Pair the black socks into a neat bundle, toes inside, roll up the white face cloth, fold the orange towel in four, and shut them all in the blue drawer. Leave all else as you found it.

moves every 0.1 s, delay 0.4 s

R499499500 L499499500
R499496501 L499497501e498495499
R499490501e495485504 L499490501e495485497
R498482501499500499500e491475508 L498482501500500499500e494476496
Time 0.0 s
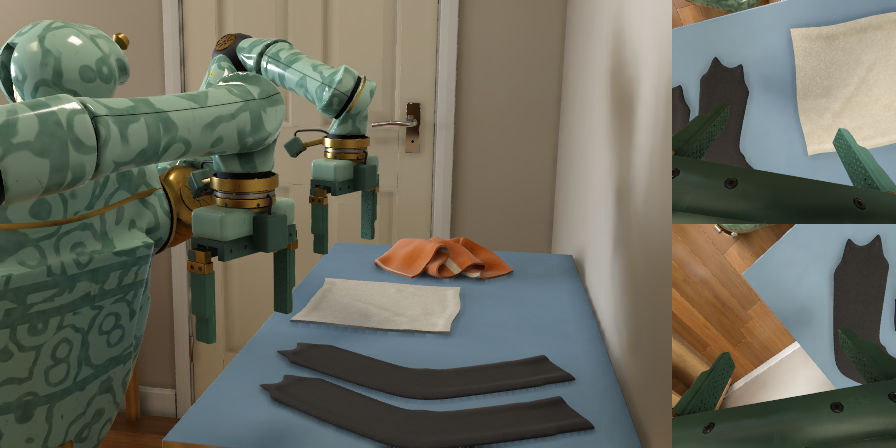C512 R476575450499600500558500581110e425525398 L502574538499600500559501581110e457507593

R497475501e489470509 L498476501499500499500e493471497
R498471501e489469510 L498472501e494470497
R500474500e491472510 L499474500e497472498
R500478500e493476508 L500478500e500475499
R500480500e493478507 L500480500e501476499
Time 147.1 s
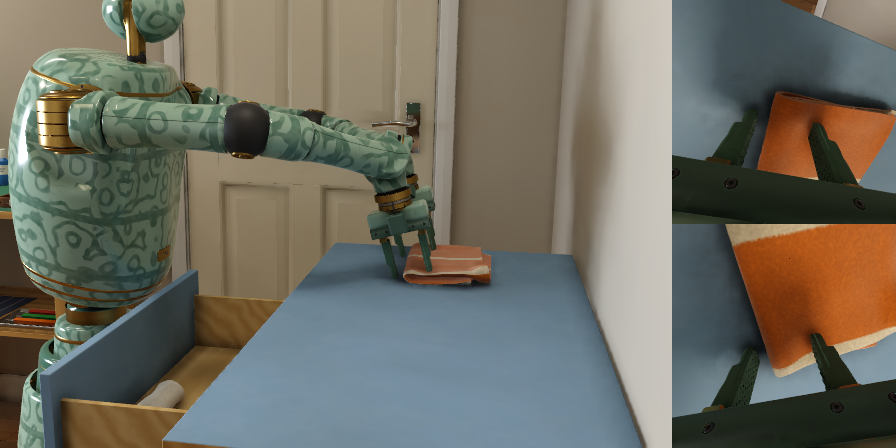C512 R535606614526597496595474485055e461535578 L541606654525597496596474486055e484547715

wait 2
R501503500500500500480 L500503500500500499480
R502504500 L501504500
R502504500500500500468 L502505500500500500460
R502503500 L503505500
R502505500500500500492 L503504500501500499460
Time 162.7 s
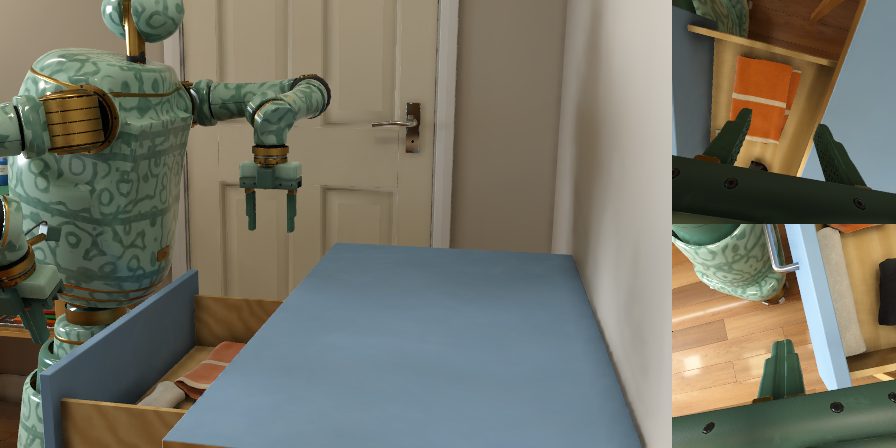C512 R388615535508591541598500480000e322543544 L466587623499600500598501480066e484526693

hold
hold
R508500498
R516500497
R519499496
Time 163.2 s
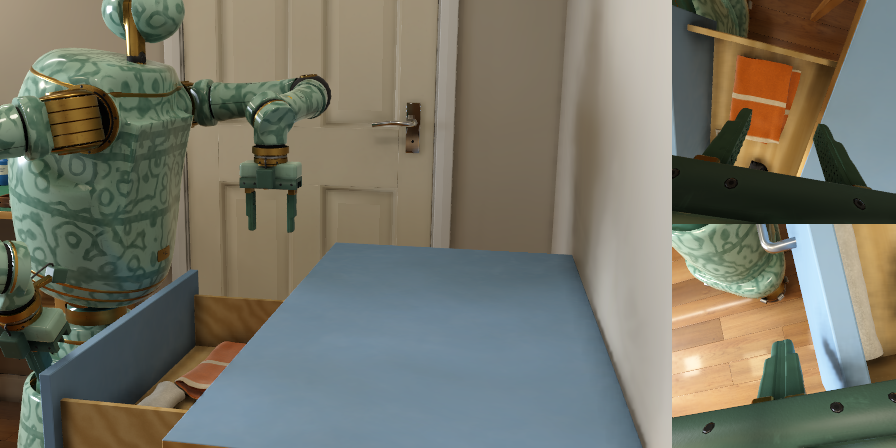C512 R389626535508591541598501480000e325545541 L466587623499600500598501480066e484526693

R521499496500500499500e512507489
R528499494499500494500e513512492
R537499492498500490500e514515492
R543499491497500488500e515516492
R544499491497500487500e514515493
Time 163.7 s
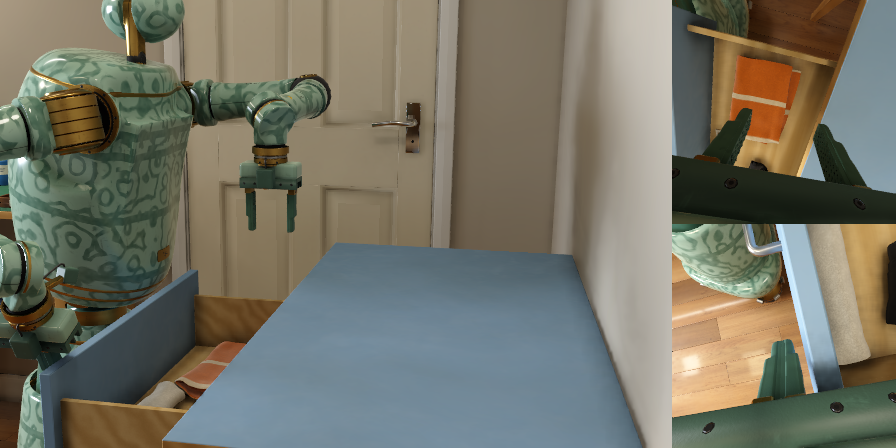C512 R395626533508591541598501480000e330547536 L466587623499600500598501480066e484526693

R543499491497500486500e515514493
R542499491497500486500e516516494
R541499492497500488500e516516495
R537499493498500489500
R529499494498500490500
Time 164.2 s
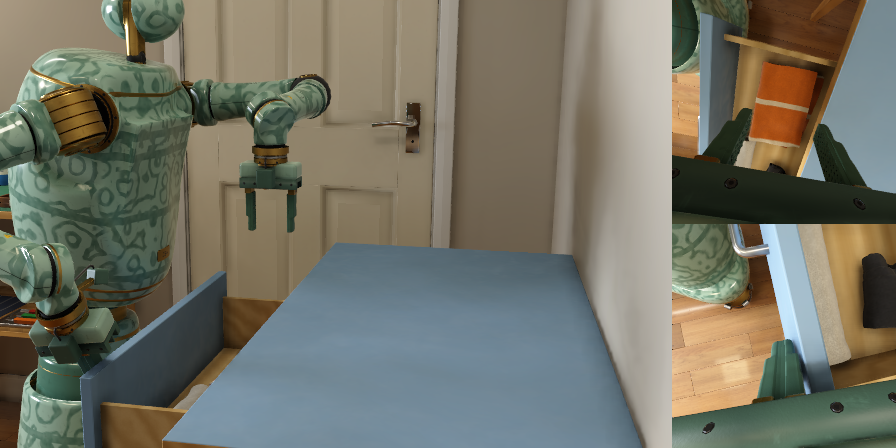C512 R416627529525589538596481481000e338555532 L466587623500600500598500480066e484526693

R523499495498500492500e510503495
R520498494498500493500e517470479
R525498494498500492500e526454471
R531499495498501490500e534459474
R530499495498501491500e534471481
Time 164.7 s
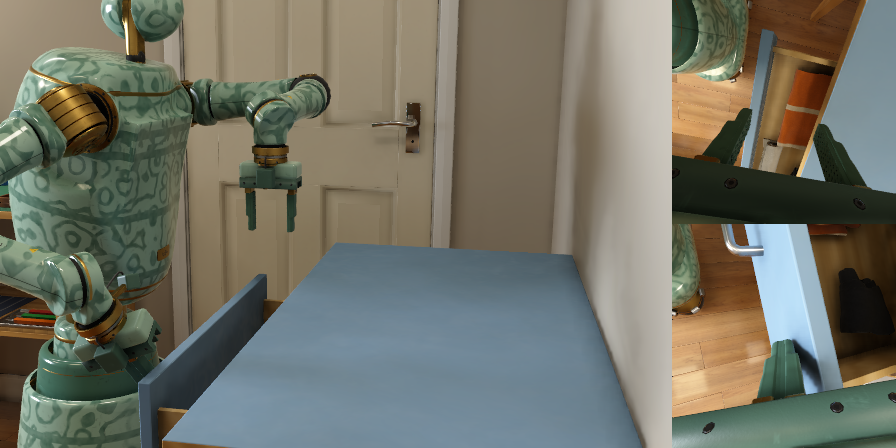C512 R435627525543584534590461482000e346560529 L466587623500600500598500480066e484526693

R525499495498501494500e529480487
R521499495499500496500e526487491
R518499496499500497500
R512499497
hold
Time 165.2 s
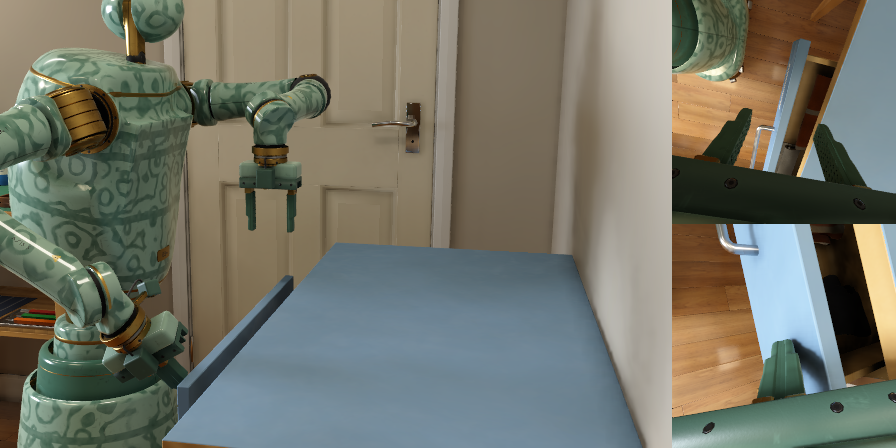C512 R449627522555577532584448483000e362542517 L466587623500600500598500480066e484526693

hold
hold
R501499499
R503499499
R505499499
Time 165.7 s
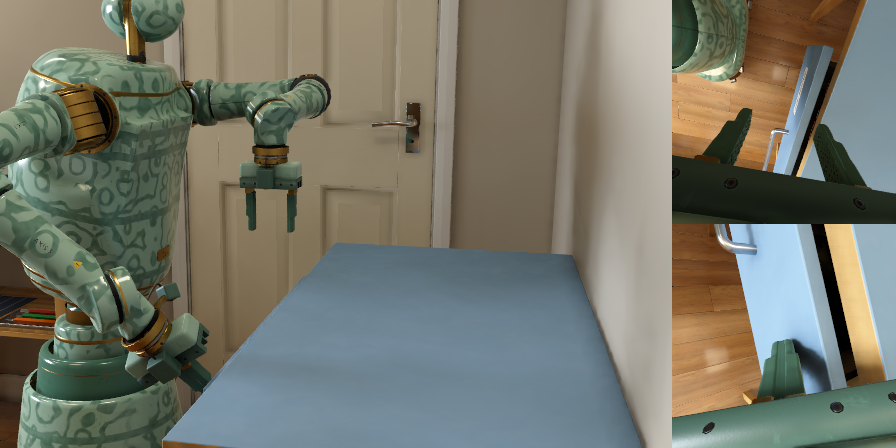C512 R456627521557576531582445484000e369539515 L466587623500600500598501480066e484526693

R506499498
R507499498
R506499498500500499500
R506499498
R506499498
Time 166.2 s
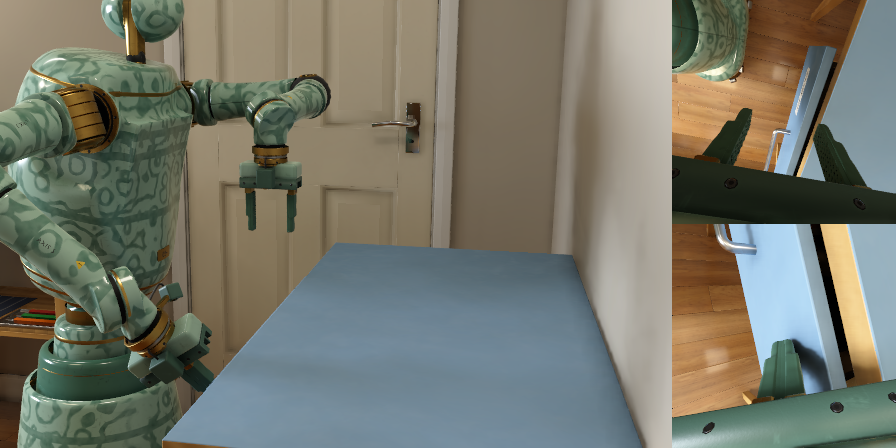C512 R457627521557576531582445484000e371538514 L466587623499600500598501480066e484526693

R505499498
R503499499
R502499499
hold
R502499499
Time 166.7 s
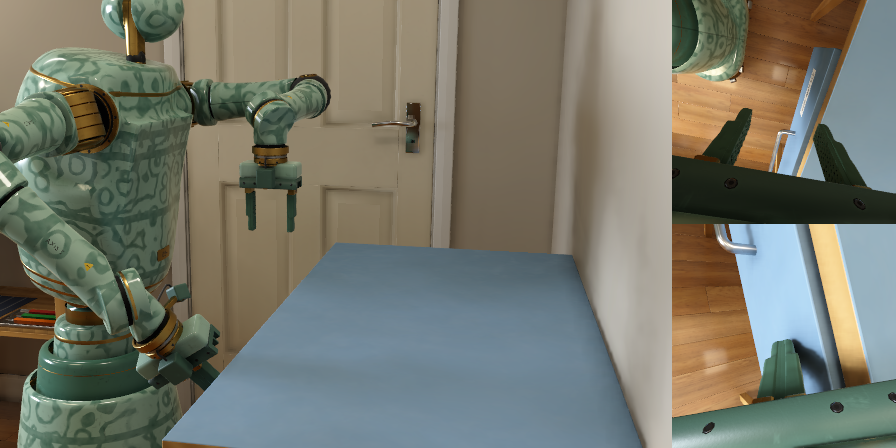C512 R460627520558575531582445484000e375537514 L466587623499600500598501480066e484526693

hold
R502499499
hold
R501499499
R501499499e499502500
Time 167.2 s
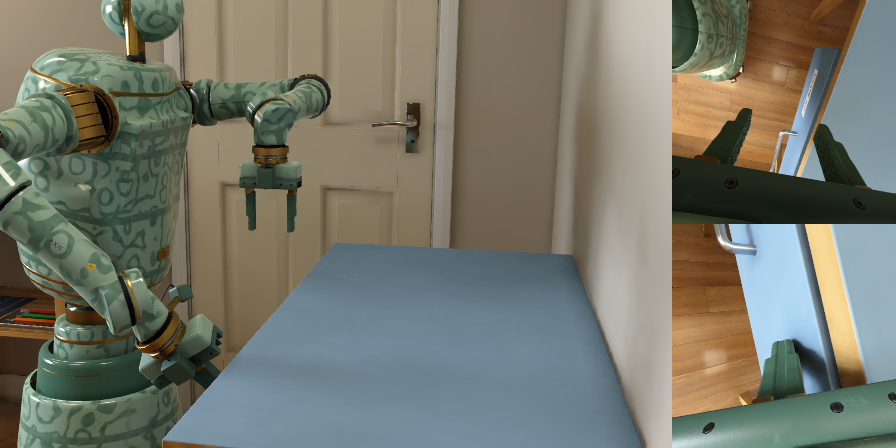C512 R461627520558576531582445484000e376537514 L466587623499600500598501480066e484526693

R502499498e500502500
Re500501500
hold
R501499499
R502499499
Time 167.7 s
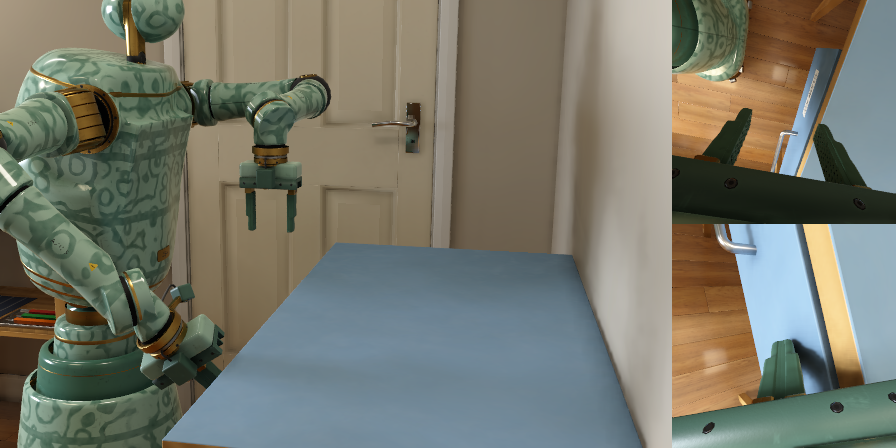C512 R462627520558576531582445484000e376537514 L466587623499600500598501480066e484526693

hold
R502499499
hold
R502499499e499502500
Re501500501
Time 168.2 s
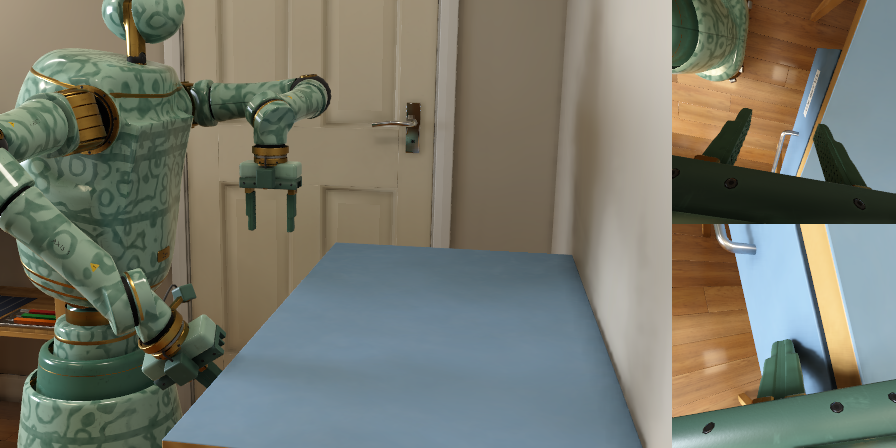C512 R462627519558575531582445484000e377537514 L466587623499600500598501480066e484526693

R502499499e500501500
R501499499499500500500e501499501
R501499499e500501501
R501499499e500501500
R502499499e500502500
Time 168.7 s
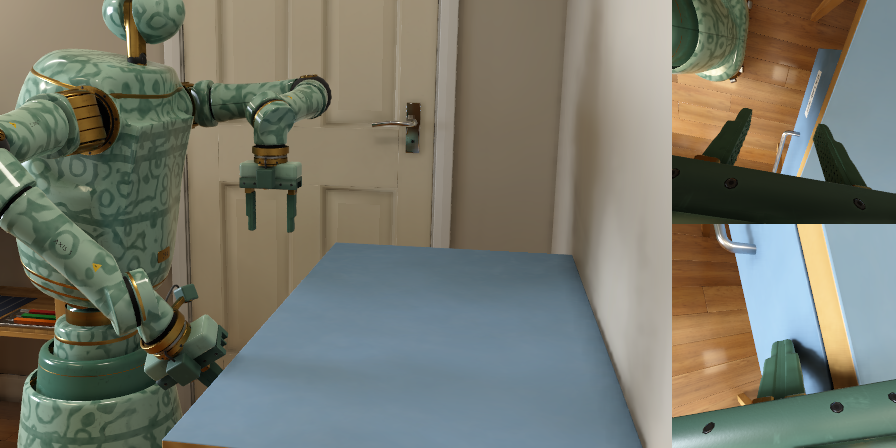C512 R463627519558576531582445484000e378537514 L466587623500600500598501480066e484526693

Re501501500
hold
R501499500
R502499499
hold
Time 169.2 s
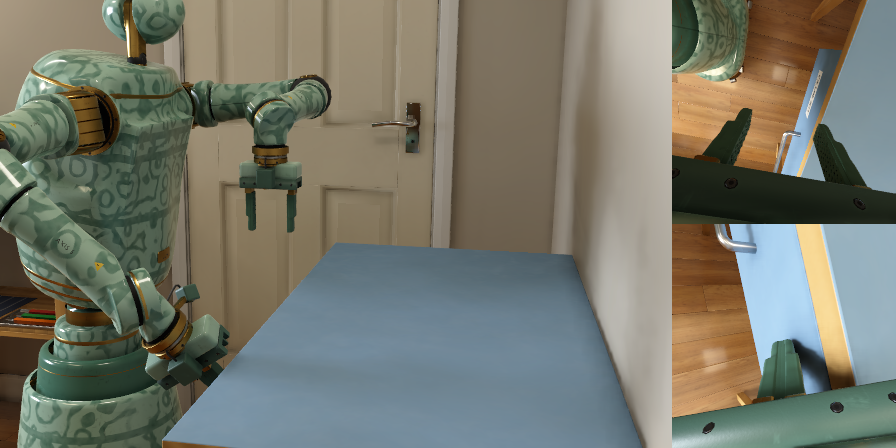C512 R464627519557576531582445484000e378538514 L466587623499600500598501480066e484526693

hold
R501499499
hold
R502499499
hold
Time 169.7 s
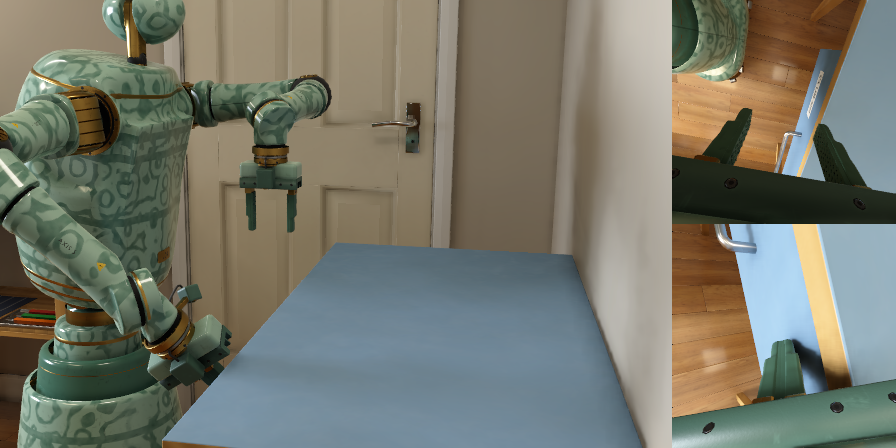C512 R464627519557576531582445484000e378537513 L466587623499600500598501480066e484526693

hold
R501499500
R502499499
hold
hold
R501499500
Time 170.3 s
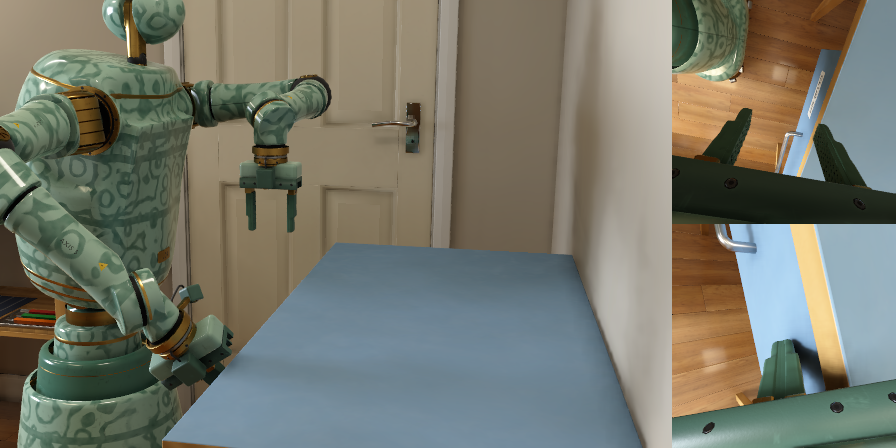C512 R465627519557576531582445484000e379537513 L466587623499600500598501480066e484526693

R502499500e501500501
Re500502501
R501499499
R502499499
hold
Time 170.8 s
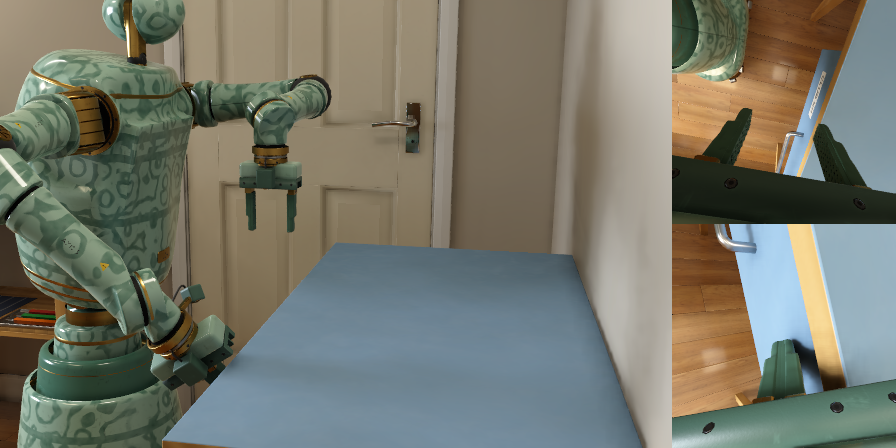C512 R466627519557576531582445484000e380537513 L466587623500600500598501480066e484526693

R503499499
hold
R500500500500500500500
hold
hold
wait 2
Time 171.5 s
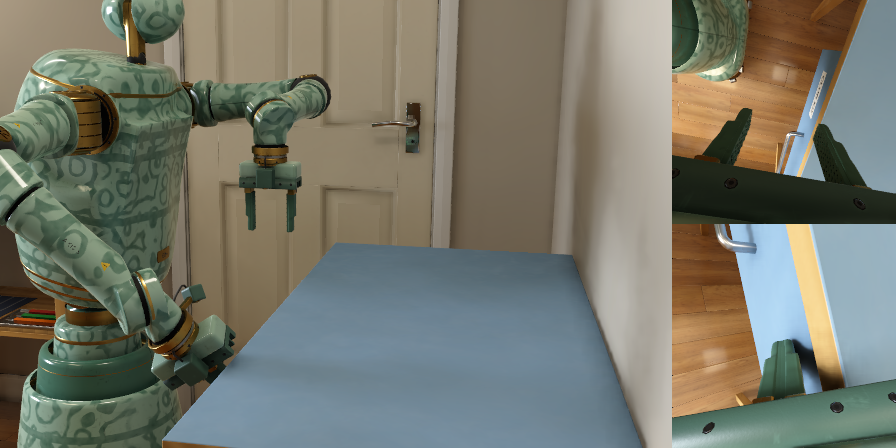C512 R466627519557576531582445484000e380538513 L466587623500600500598501480066e484526693

hold
R489495503500500499500
R478489507500500500522 L500500500500500500509
R473480509499501504500
R474474510498502508535e465494507 L499499501500500500512e500500500
R475469511498502512500
R476465512498502514530 L500500500500500500512
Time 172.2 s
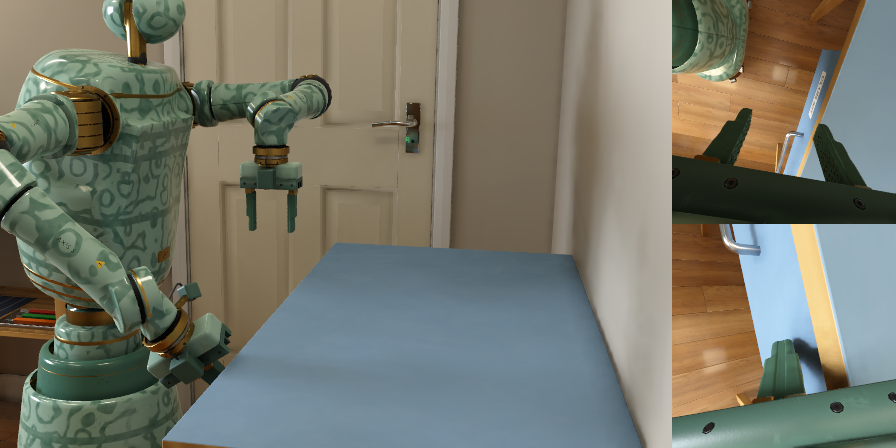C512 R461625520557576531582445484016e373538514 L466587623499600500598501480075e484526693

R476463512497503514500
R475464512497503515530 L499499500500500500511
R475463512497502515500
R477465512498502514500e490496504
R485478508499501509500
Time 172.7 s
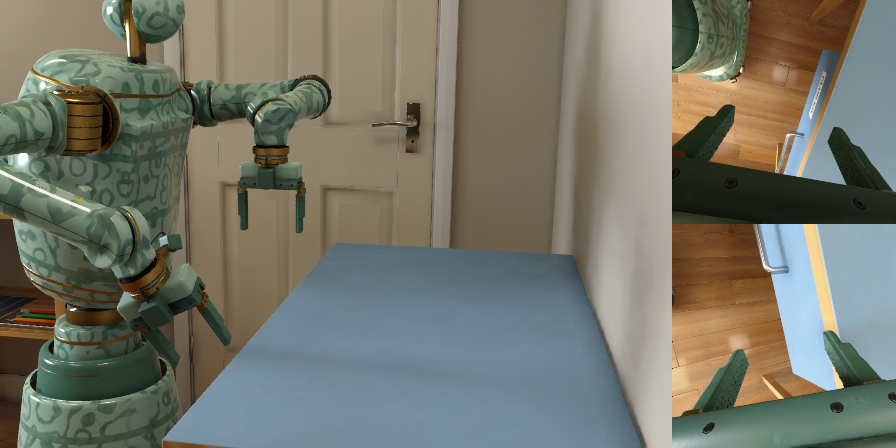C512 R448607526542587525591461482080e357533518 L466587623499600500598501480099e484526693

R495493503500500504500
hold
R500500501
hold
hold
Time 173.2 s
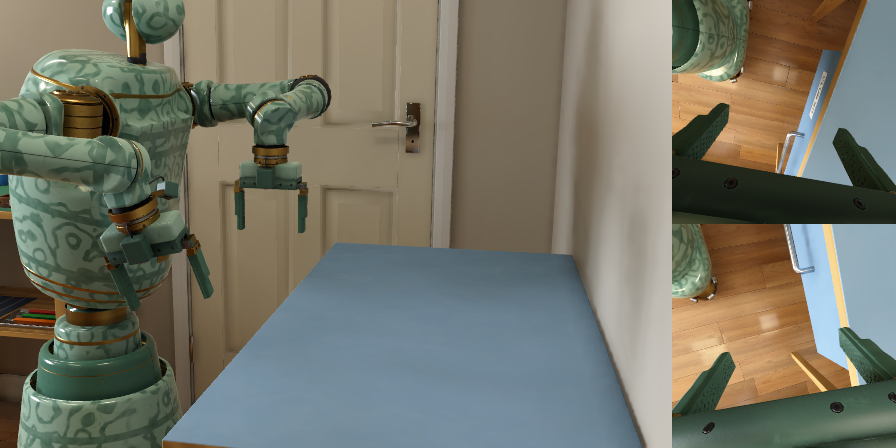C512 R439594530526594521596478480109e352531520 L466587623499600500598501480110e484526693

hold
hold
hold
hold
hold
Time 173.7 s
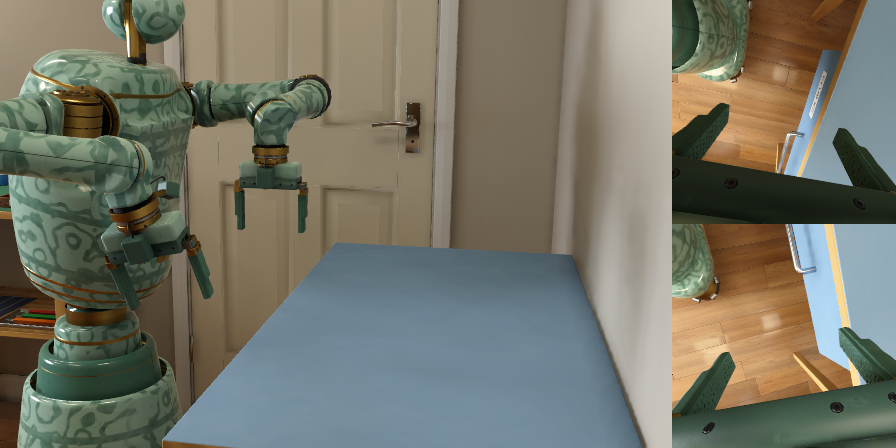C512 R439594530526594521596479480109e353531520 L466587623499600500598501480110e484526693

hold
hold
hold
hold
hold
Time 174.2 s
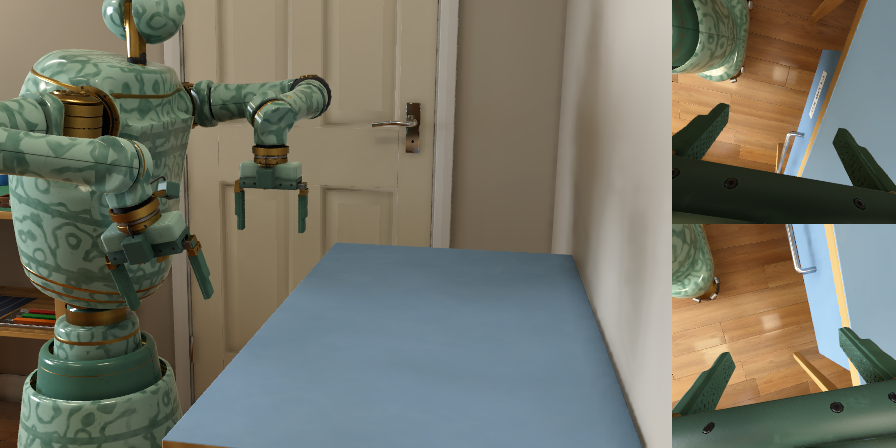C512 R439594530525594521596479480109e353531520 L466587623499600500598501480110e484526693

done
